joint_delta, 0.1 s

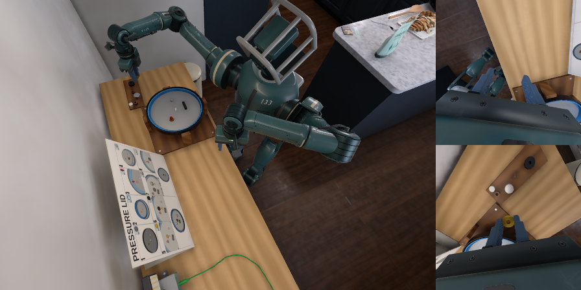R joints -5 114 18 89 -66 102 -117, 374 -497 178, 1 -1 -100, -83 -55 0, 24. L joints 139 27 -108 102 -47 89 -77, 371 79 194, 0 0 -100, 58 -82 0, 60. Torso joints 260. Base. Camera 685 273 901, -37 -30 -88, -67 74 3

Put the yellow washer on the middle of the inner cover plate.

R509515515590539480594477 B500500500
